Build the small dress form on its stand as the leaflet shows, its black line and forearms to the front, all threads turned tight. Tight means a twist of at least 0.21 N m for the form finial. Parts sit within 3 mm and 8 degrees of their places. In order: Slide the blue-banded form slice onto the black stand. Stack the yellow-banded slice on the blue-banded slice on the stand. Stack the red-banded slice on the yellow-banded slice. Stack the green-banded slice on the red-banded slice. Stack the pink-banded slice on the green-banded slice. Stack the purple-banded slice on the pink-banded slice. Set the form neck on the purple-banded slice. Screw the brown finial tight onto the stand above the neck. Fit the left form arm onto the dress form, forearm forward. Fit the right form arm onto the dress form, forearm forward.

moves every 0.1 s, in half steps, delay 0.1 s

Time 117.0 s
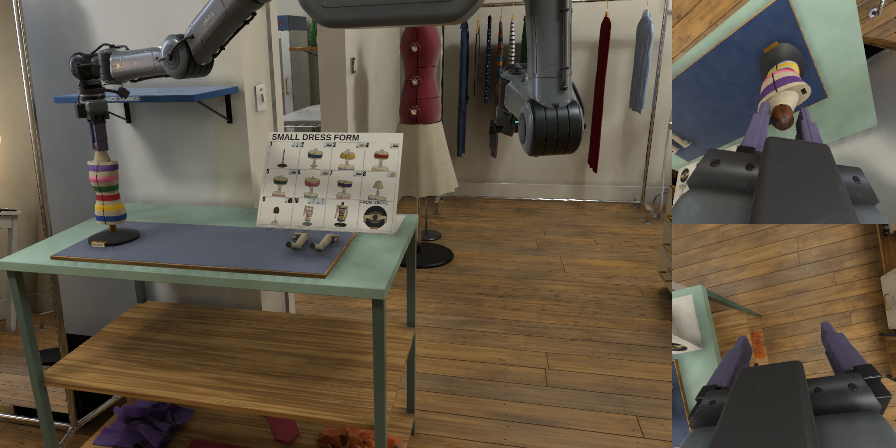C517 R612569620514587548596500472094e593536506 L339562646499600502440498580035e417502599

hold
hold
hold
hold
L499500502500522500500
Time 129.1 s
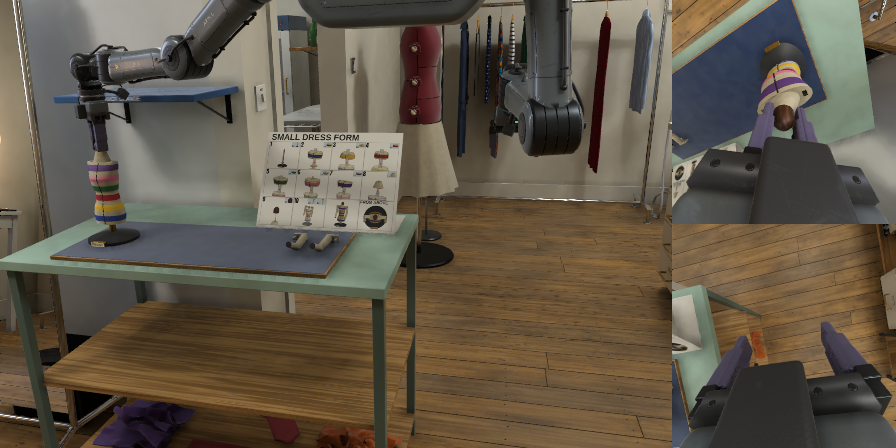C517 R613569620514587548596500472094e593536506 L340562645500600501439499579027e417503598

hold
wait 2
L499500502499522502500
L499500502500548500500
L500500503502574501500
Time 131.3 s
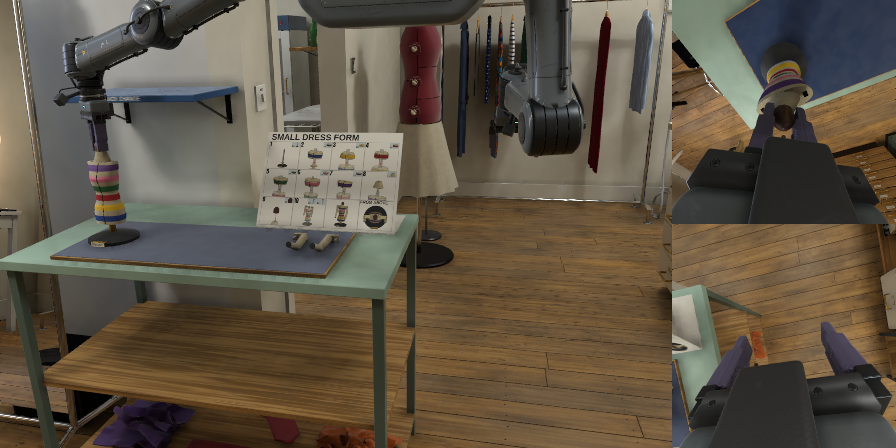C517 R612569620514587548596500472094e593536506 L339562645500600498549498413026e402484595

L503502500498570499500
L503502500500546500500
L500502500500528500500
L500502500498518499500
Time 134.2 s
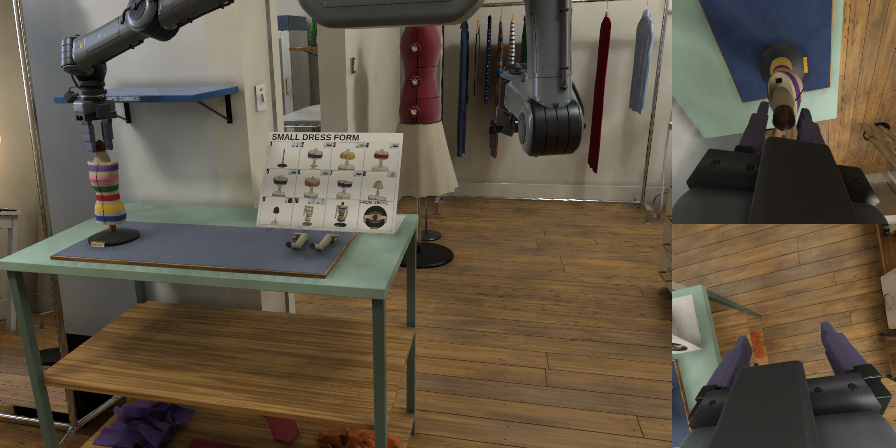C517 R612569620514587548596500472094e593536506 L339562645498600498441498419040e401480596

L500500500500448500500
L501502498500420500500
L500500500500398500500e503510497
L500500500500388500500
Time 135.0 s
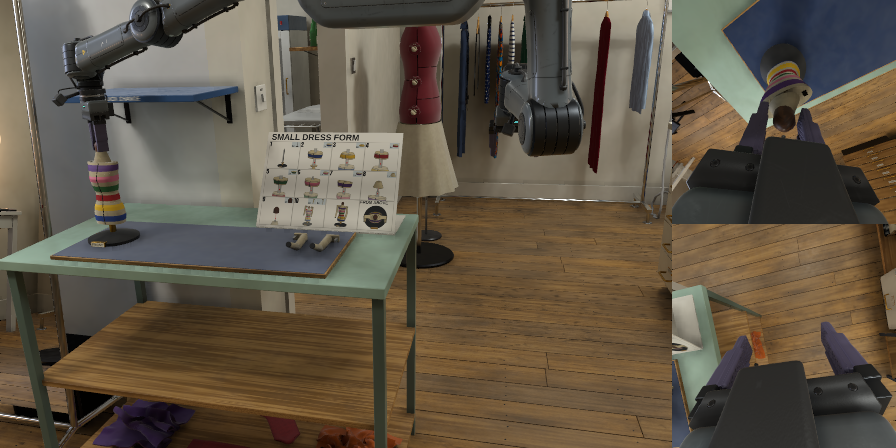C517 R612569620514587548596500472094e593536506 L340562646501600498566498425040e403484595

L500500500500388500500
L500500500499388502500
L500500500499392502460e525546498
L500500500500412500500
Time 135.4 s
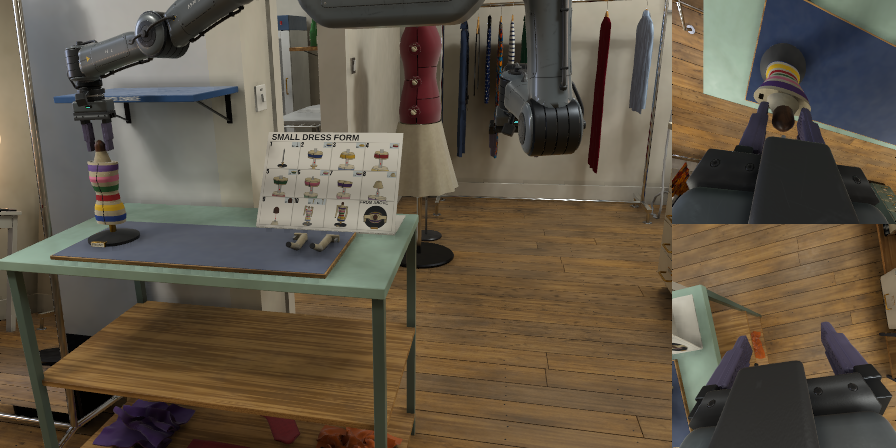C517 R612569620514587548596500472094e593536506 L340562646502600499600498501040e405491594

L500500500500436500500
L500498500500466500500
L502500501500490500500
hold
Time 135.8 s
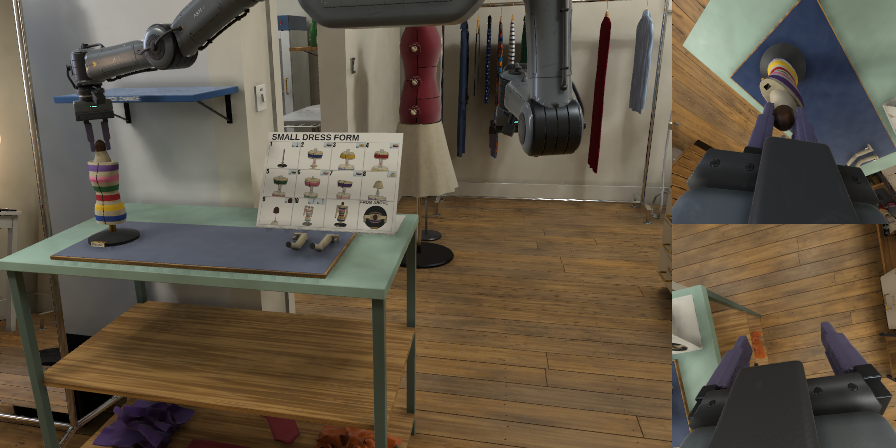C517 R612569620514587548596500472094e593536506 L340562645502600500591498541027e409497594

hold
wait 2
L502502501500516500500
L502502501500532500500
L502502501501554498500
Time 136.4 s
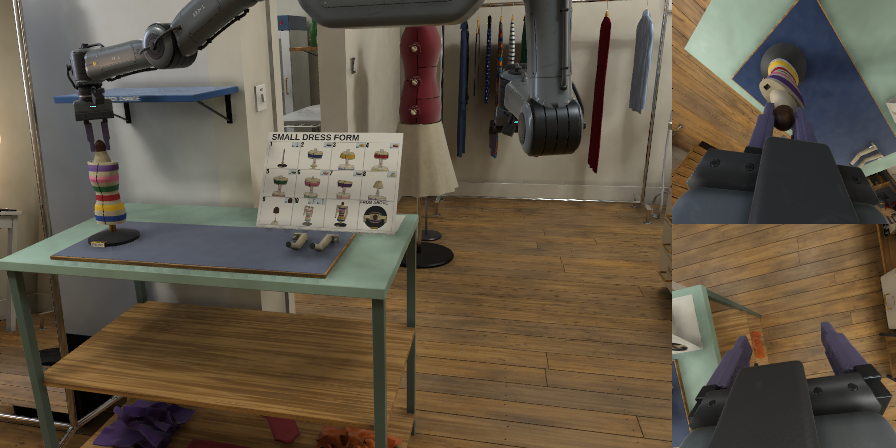C517 R612569620514587548596500472094e593536506 L339562645501600500595499531027e409496594

L502502501501568498500
L503504500500564500500
L501502498500550500500
L503502497500534497500
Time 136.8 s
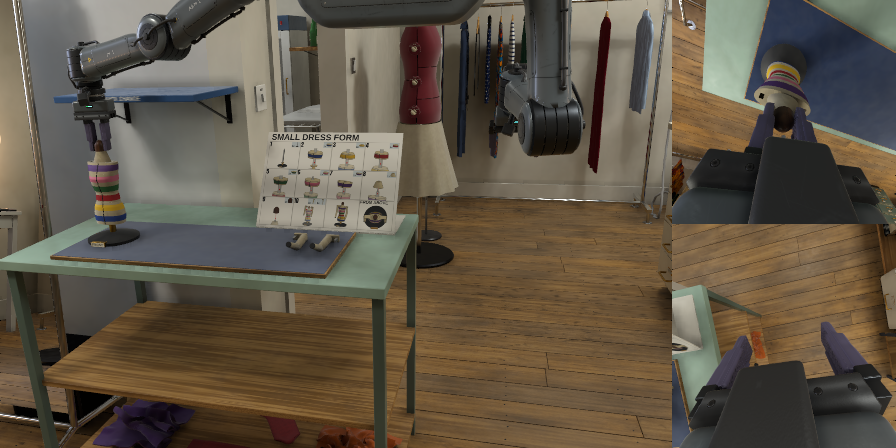C517 R612569620514587548596500472094e593536506 L340562646501600499600499490026e406492594

L501502498500522497500
L501502498500516500500
L500502497500514500500
L500502497500510500500
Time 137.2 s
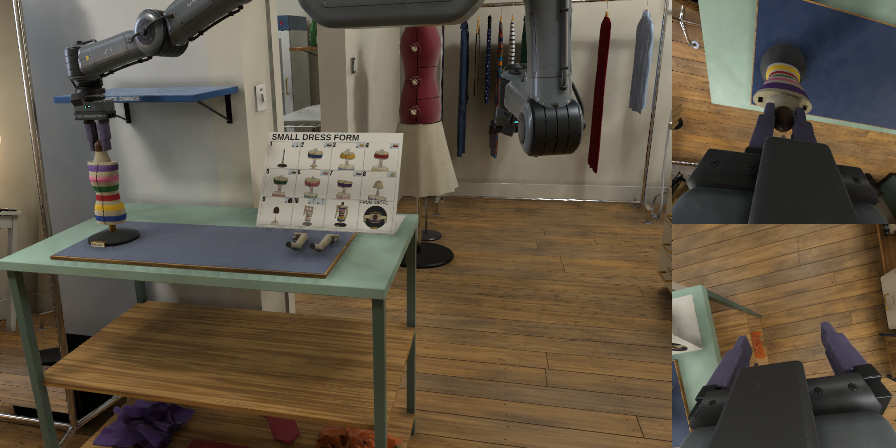C517 R612569620514587548596500472094e593536506 L340562646501600499597498475026e405490594

hold
hold
L500502497500502500517
hold
hold
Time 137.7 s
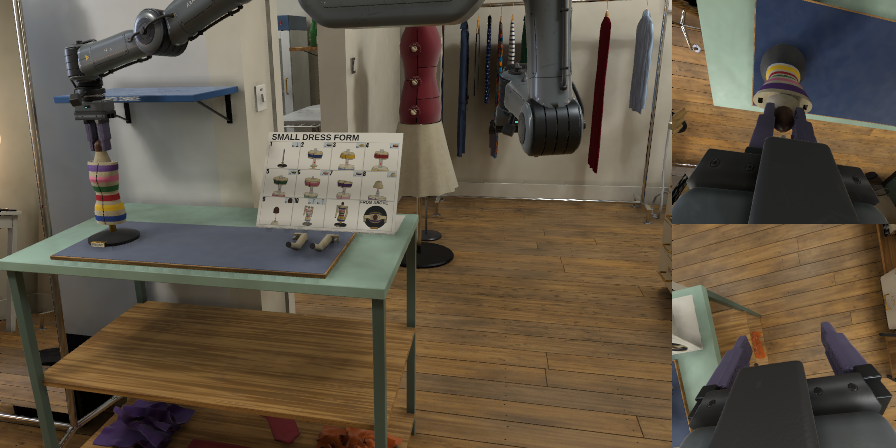C517 R612569620514587548596500472094e593536506 L340562646501600499596499473026e405490594

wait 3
L500500500
hold
hold
L500478500
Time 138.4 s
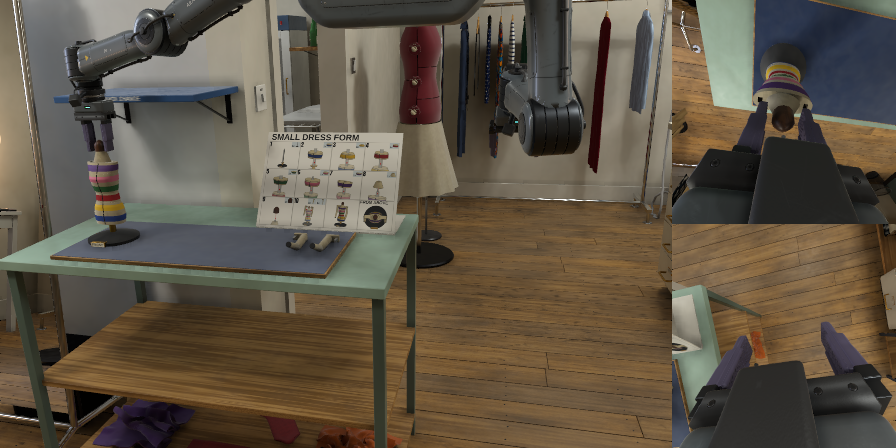C517 R612569620514587548596500472094e593536506 L340563645501600499596499472043e405490594

L499456502
L497448500
L500454500
L500474500
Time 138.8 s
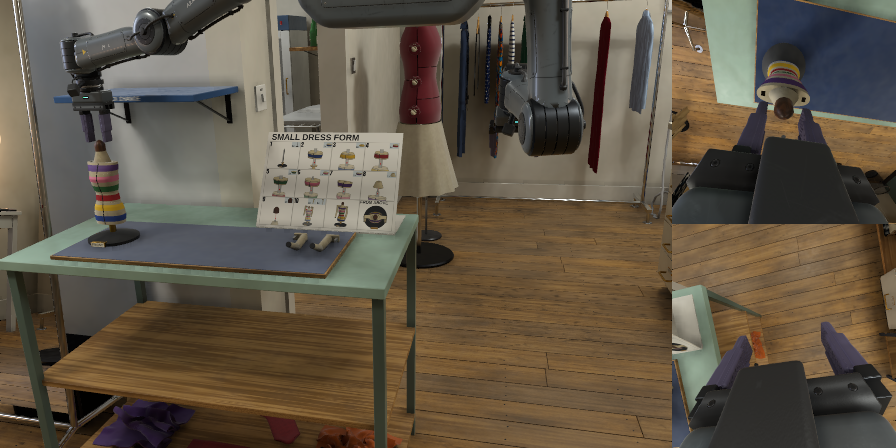C517 R612569620514587548596500472094e593536506 L339555646501600499596499472043e404489594

L500490500
hold
hold
hold
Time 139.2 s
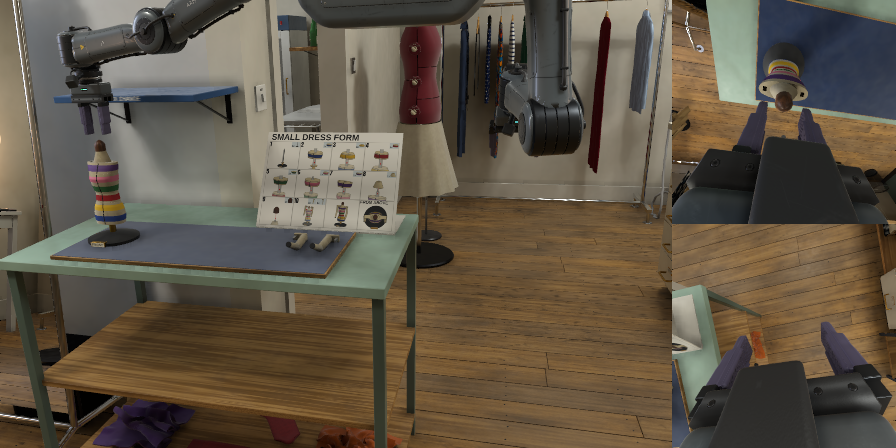C517 R612569620514587548596500472094e593536506 L340551645501600499596499472043e404488594

L496498499499502502500
L487494497498506506500
L474484494494510513500
L464476490492514519500
L454468489489520525500
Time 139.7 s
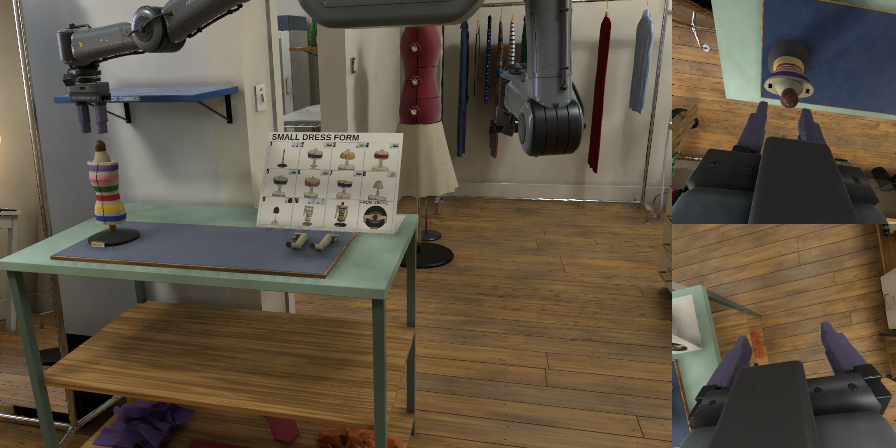C517 R613569620514587548596500472094e593536506 L335549644494600496594504467043e403487593

L450462491485528530500e486484488
L449454496483536533500e485478487
L450450500479540534500e486480485
L456454505471546533500e485478487
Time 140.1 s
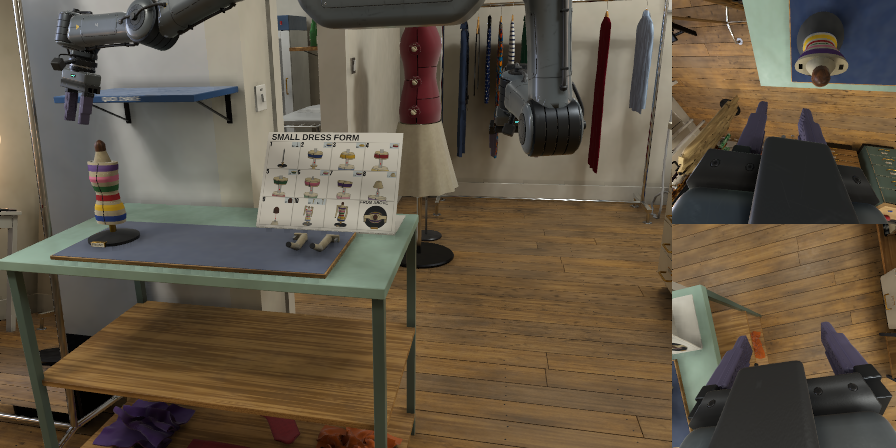C517 R612569620514587548596500472094e593536506 L324539643469594489581520444043e400483590

L468462510466552531500e485476487
L478470513463554528500e486476485
L490484512459556523500e488476487
L498500506453556518500e488474490
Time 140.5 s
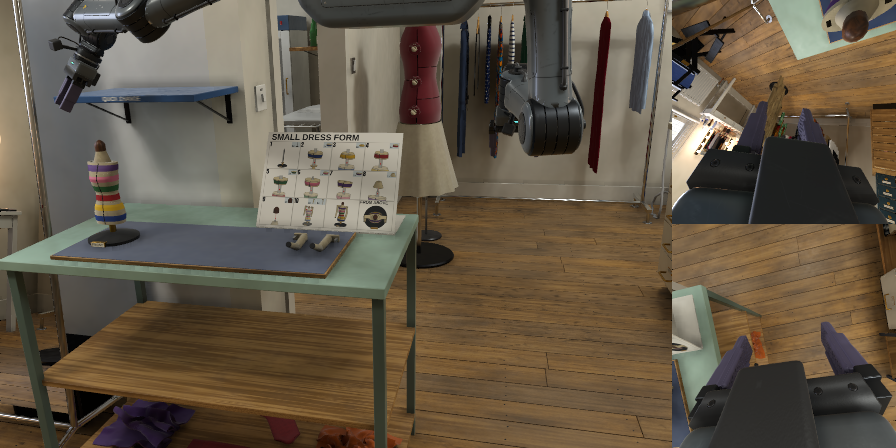C517 R612569620514587548596500472094e593536506 L318532645445582484552518416043e398479588

L505514497448554511500e488474492
L512526486447550507500e490474494
L512534474446546504500e492478494
L510536461448540500500e491474495
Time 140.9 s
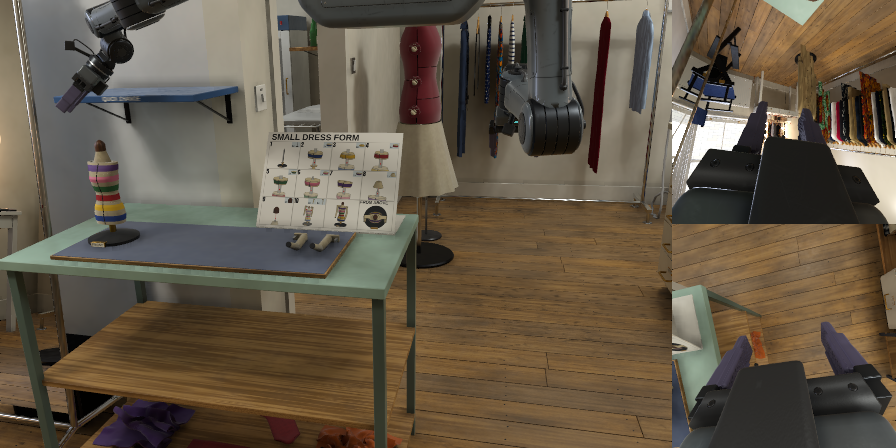C517 R612569620514587548596500472094e593536506 L319535645429568482512486402043e395473586

L506536453452532498500e494478498
L503530447454526498500e496480499
L501526446459522496500e497482500
L500520450466516497500e497486500
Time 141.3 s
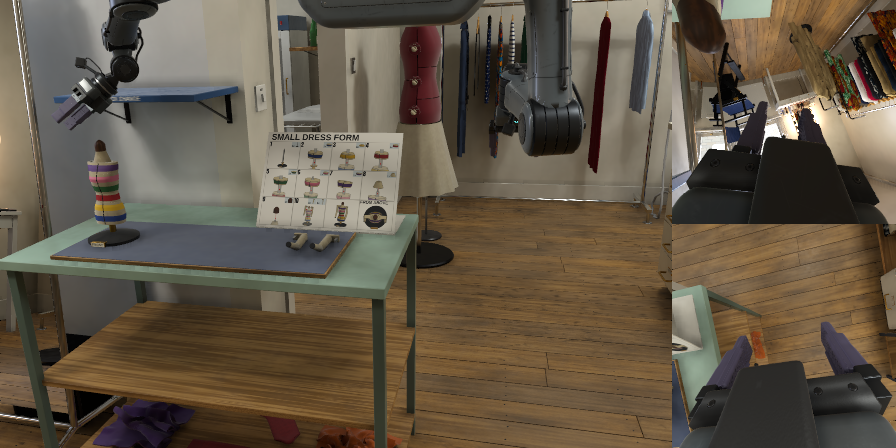C517 R613569620514587548596500472094e593536506 L320544633423559476485446417043e394467586

L500514460474510496500e499490502
L499508470481506497500
L499504483
L500502494497502500500
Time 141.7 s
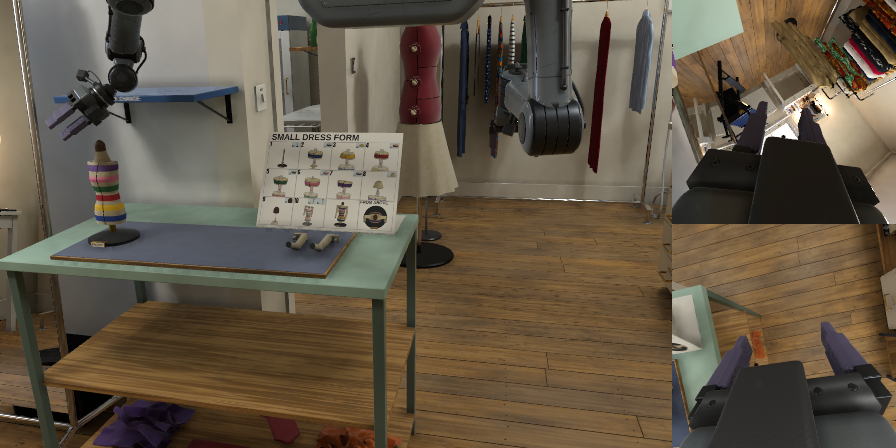C517 R613569620514587548596500472094e593536506 L320546625422555472478433429043e393466586

L500500500
hold
hold
L511500496502498494500
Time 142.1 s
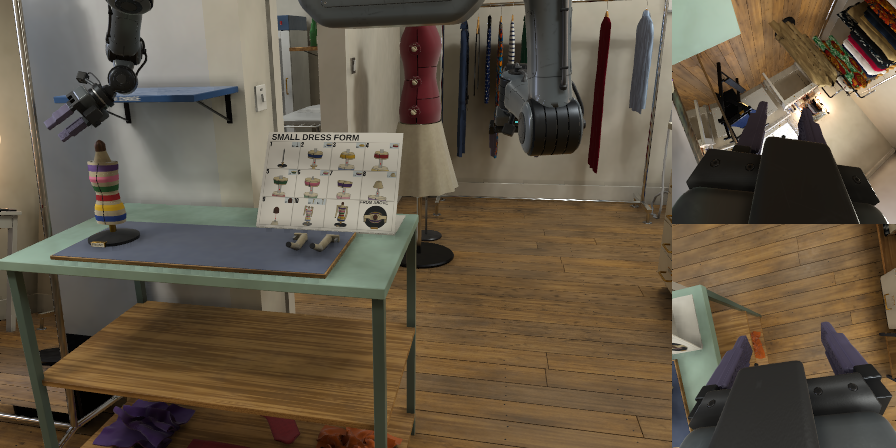C517 R612569620514587548596500472094e593536506 L320546625421555472478432430043e393465586

L526502494502498488500
L549504489503498481500
L573510479503496471500e518386552
L590512469501496464500
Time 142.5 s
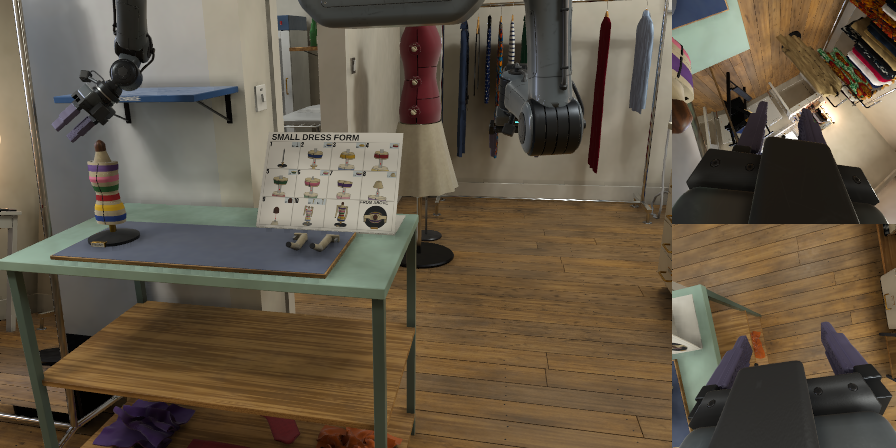C517 R612569620514587548596500472094e593536506 L328548623428564472471436429043e393456589

L598512460501496462500
L600514459498498462500
L602518464497500461500
L602520466497504461500
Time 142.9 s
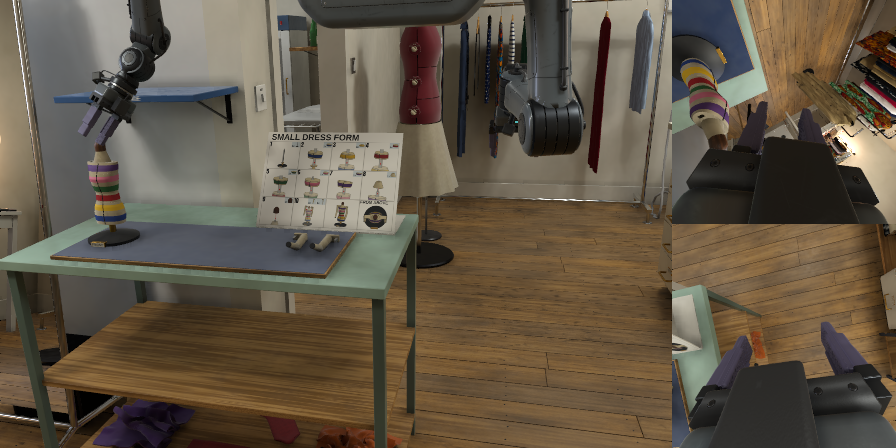C517 R612569620514587548596500472094e593536506 L350551614449581471455446429043e398435594

L602522466496506462500
L602526466496508462500
L603528469494510464500
L603530469493512465500
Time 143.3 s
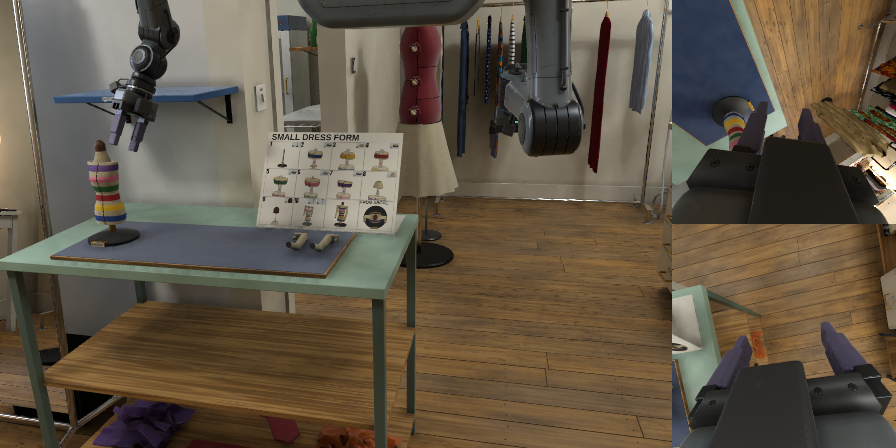C517 R612569620514587548596500472094e593536506 L372556605471591469438458434043e399428592

L601532468492512467500
L600534467490514468500
L600536467490516468500
L599538464491516471500
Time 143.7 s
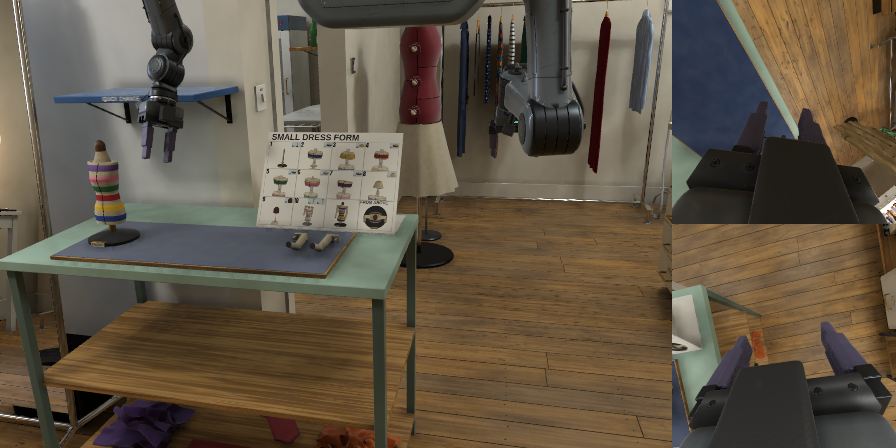C517 R612569620514587548596500472094e593536506 L397564596493593463421472445043e397432590

L598540462489518472500
L598542465491520474500
L598544465491520474500
L595548466490522475500
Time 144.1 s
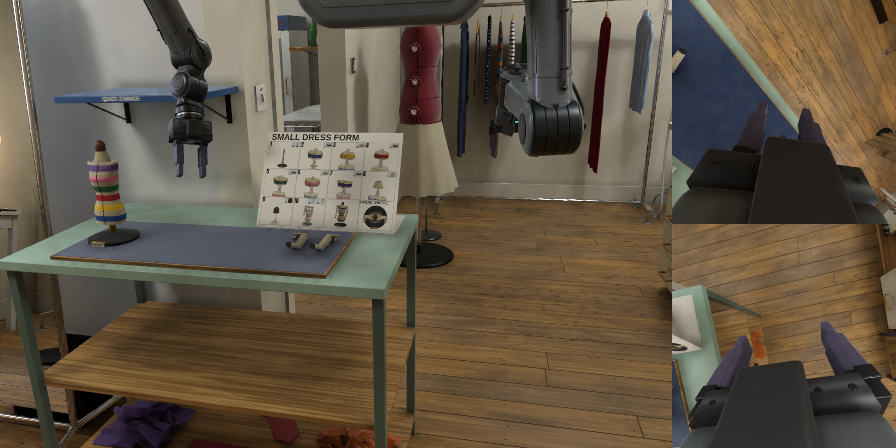C517 R612569620514587548596500472094e593536506 L416572589504590457411484458043e395441590

L594550464491522477500
L588548467493520481500
L576544473493518484500
L555532479495514488500
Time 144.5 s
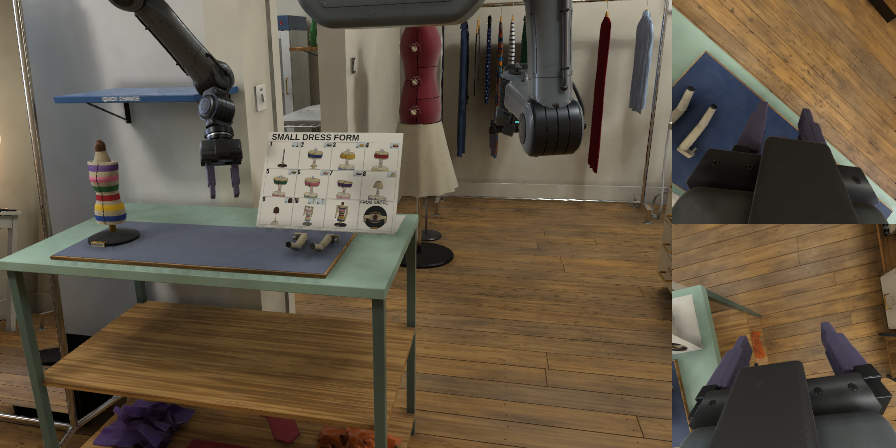C517 R612569620514587548596500472094e593536506 L436583581511586450404497474043e393463586

L533520486498508493500
L514508496500504497500
L503502500
hold
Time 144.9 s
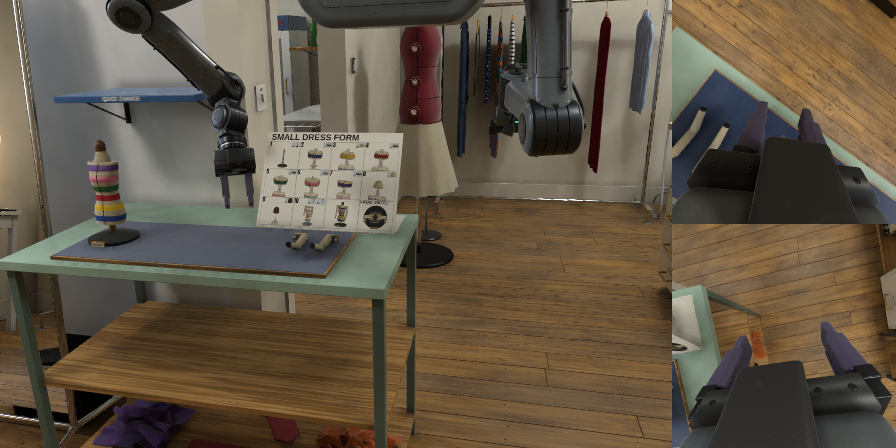C517 R612569620514587548596500472094e593536506 L443586579512584447402501479043e395475584

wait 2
B500500499
B500500492
B500500478
B500500463
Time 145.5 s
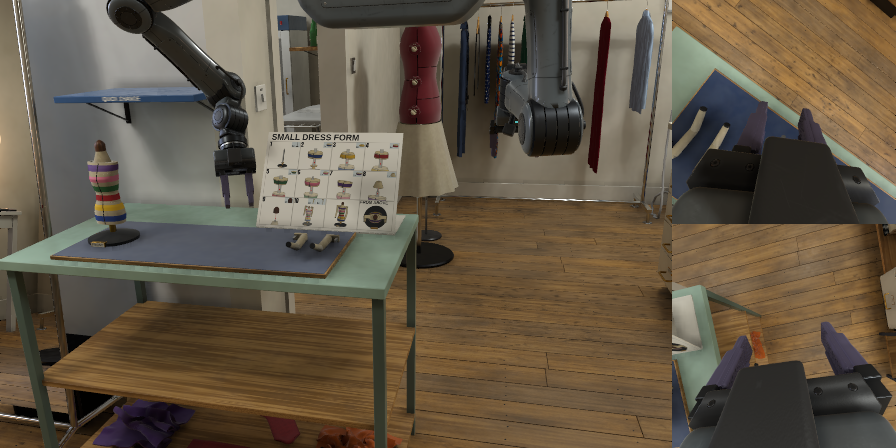C517 R613569619515587548596500471094e593536505 L443586579512584447402501480043e395475585

B500500450
B500500440
B500500433
B500500431
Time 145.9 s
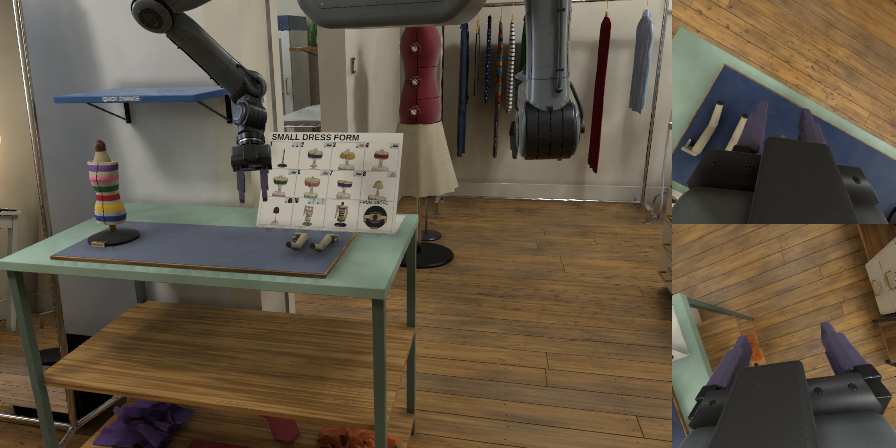C517 R625569606522587545590500457094e588536496 L451586591504584446400501495043e404475604

B500500432
B500500437
B500500445
B500500457
